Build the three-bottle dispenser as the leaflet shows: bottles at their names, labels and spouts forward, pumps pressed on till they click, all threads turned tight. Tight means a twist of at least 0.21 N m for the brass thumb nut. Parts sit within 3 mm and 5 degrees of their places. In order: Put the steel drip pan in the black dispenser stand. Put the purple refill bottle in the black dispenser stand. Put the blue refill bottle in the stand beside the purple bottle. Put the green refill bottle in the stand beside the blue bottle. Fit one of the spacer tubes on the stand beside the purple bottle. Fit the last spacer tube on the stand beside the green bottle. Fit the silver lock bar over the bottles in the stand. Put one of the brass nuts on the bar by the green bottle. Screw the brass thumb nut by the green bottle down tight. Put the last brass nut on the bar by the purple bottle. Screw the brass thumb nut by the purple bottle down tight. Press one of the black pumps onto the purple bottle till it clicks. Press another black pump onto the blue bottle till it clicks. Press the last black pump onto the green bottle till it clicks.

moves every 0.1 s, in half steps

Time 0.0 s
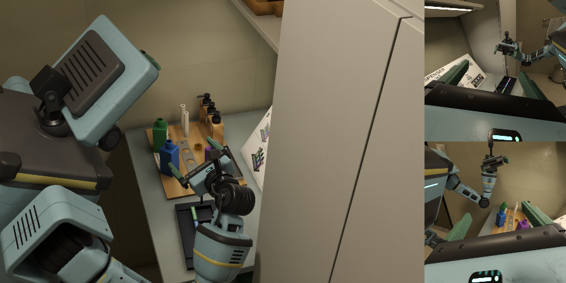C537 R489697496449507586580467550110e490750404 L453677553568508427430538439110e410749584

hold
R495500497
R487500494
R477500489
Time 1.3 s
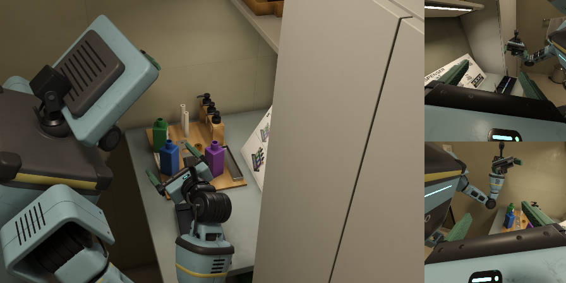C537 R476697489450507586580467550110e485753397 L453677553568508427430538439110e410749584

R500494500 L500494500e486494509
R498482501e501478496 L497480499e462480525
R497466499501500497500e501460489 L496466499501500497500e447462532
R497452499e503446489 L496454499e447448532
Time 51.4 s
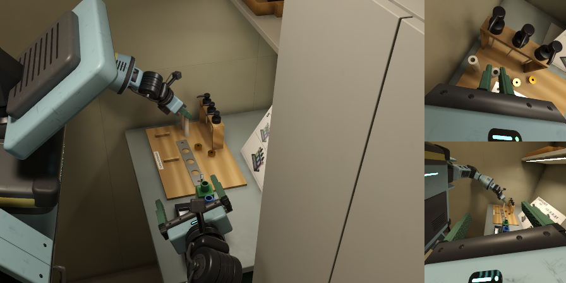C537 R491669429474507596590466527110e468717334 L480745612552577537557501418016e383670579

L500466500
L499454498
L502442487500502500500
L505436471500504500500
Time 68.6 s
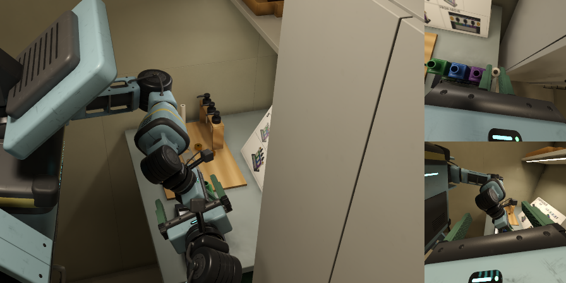C537 R491669429474507596590466527110e468717334 L509721469564576514522500402016e462676537

L500548500
L500560500
L500566500
L502566499e496528495
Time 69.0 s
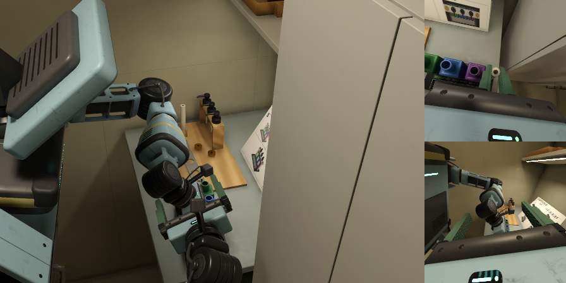C537 R491669429474507596590466527110e468717334 L509731469564576514522500402016e461683536

L500560500
L500546500
L500536500
L500522500
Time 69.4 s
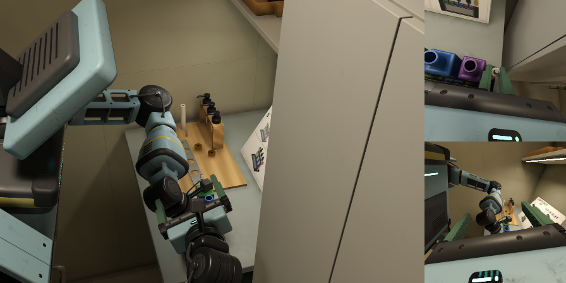C537 R491669429474507596590466527110e468717334 L509743469564576514522500402016e460688535

L500510500
L500504500
hold
hold
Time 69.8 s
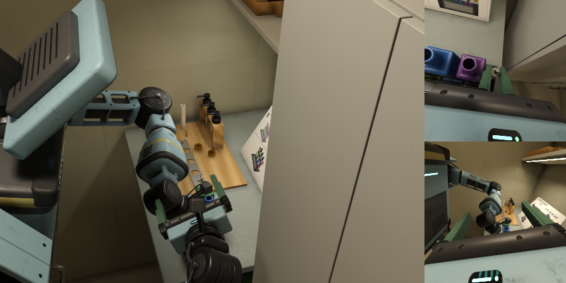C537 R491669429474507596590466527110e468717334 L509746469564576514522500402016e460689535

hold
L500500500500500500510
L500500500500500500505
hold
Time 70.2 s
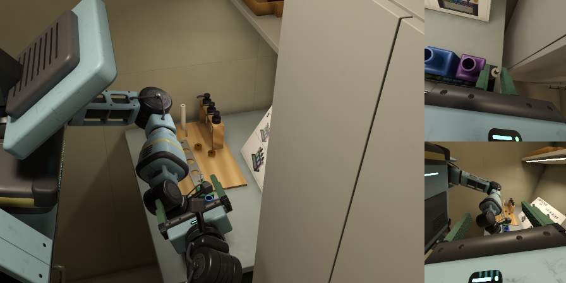C537 R491669429474507596590466527110e468717334 L509746469564576514522500402021e460689535

hold
L498496501
L494488500
L489474497
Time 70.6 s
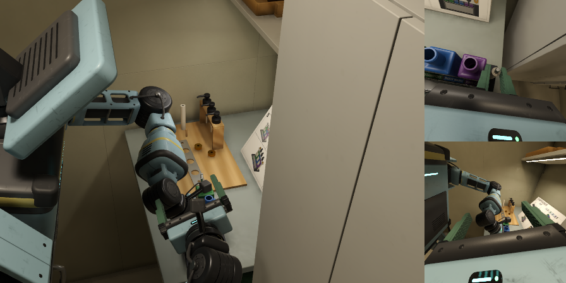C537 R491669429474507596590466527110e468717334 L508744469564576514522500402021e460689535

L484458495
L482444502500498500506
L480436515501496502500e501462516
L480440536501496502509
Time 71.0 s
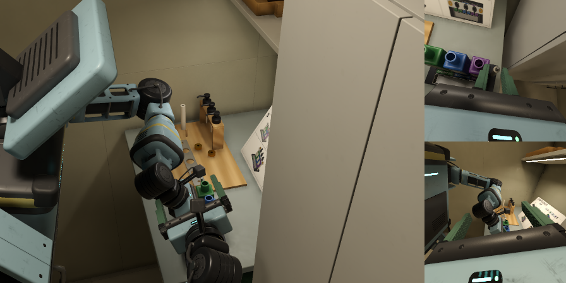C537 R491669429474507596590466527110e468717334 L504731470563576515523500403031e461683537

L482454561500494500500
L480470585500492500504
L478486604500492500500
L476498613500494500503e418482588
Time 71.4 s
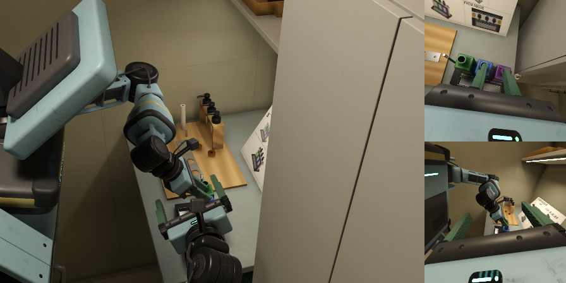C537 R491669429474507596590466527110e468717334 L500726490562576519528500404038e450678552

L475502616501494502500e406480586
L475500616501492502500e397482578
L477500615500492500500e390484568
L477500615500492500504e387484559
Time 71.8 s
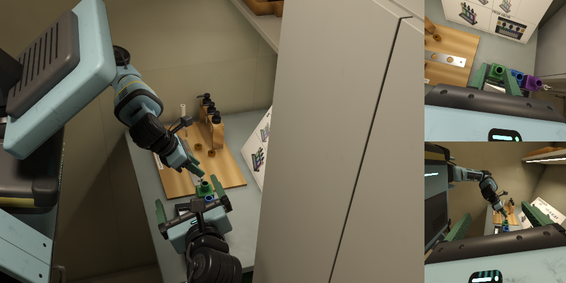C537 R491669429474507596590466527110e468717334 L494726516561576522533500406041e428674570

L476500618500492500500e385484547
L476500618500492500500
L475500616500494500500
L475500616501494502500
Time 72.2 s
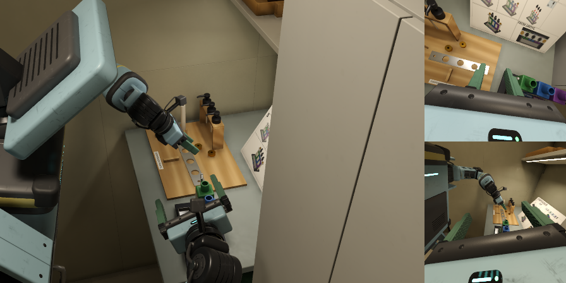C537 R491669429474507596590466527110e468717334 L488726542559577525538501408041e402671578

L478500617501492502500
L478502617500492500503
L475506616500492500500
L475510616500492500500
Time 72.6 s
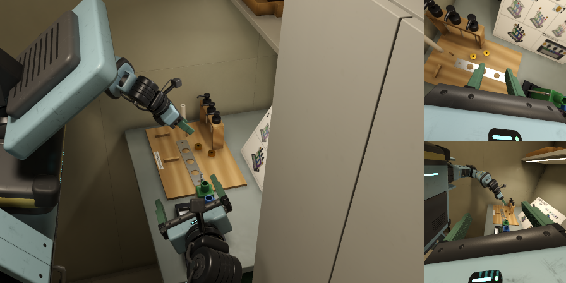C537 R491669429474507596590466527110e468717334 L483727568557577528544501410044e383669579

L477514615500494500500
L476518613500494500500
L476520613500492500500
L477520615500492500500
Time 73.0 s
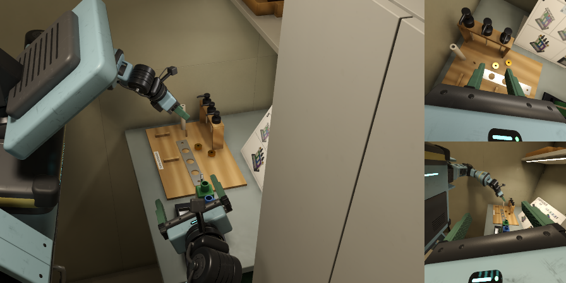C537 R491669429474507596590466527110e468717334 L478731593555577531548501412044e374667578

L475520616502492499500
L476520607503492501500e496506501
L480518593501494502500
L486514572500496500500
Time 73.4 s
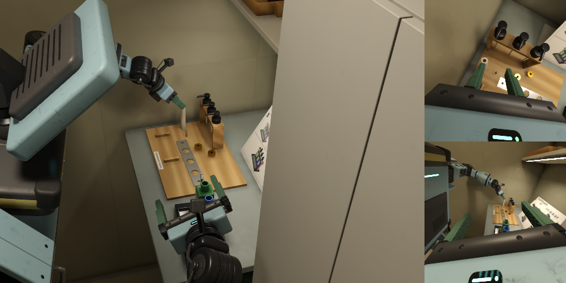C537 R491669429474507596590466527110e468718334 L473735616553577534552501415044e373668577

L489506550
L494506527500498500500
L497502511
hold
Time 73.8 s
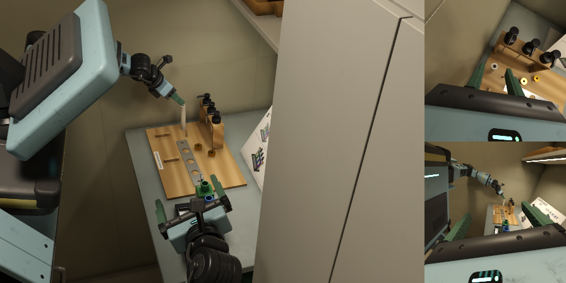C537 R491669429474507596590466527110e468718334 L472736621553577534553501415044e374668578

hold
hold
L504510501500500500488
L508522504
L513532506
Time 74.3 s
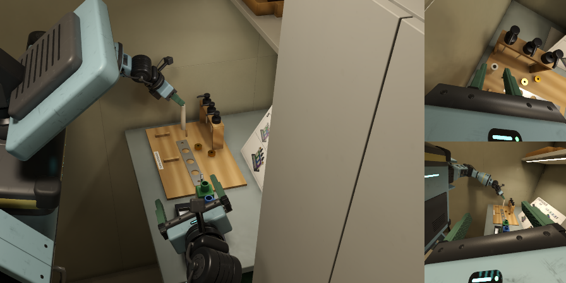C537 R491669429474507596590466527110e468718334 L472738621553577535553501415032e376668578

L516536510
L514534510
L511526509
L510516505
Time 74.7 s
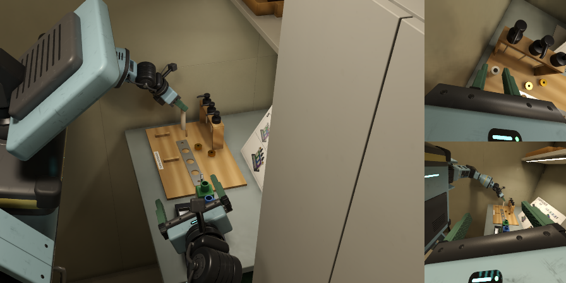C537 R491669429474507596590466527110e468718334 L475744623553577534553501415032e381670579

L505510503
hold
L500502500
L500500500500500500468
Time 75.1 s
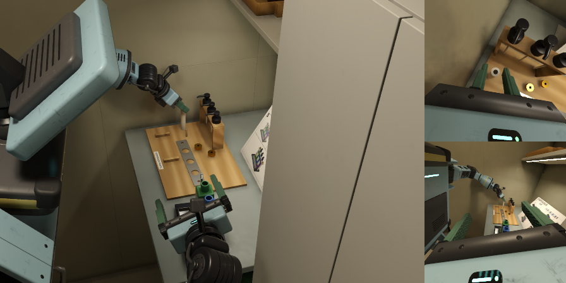C537 R491669429474507596590466527110e468718334 L476746624553577535553501415032e383671579

hold
hold
hold
hold
hold
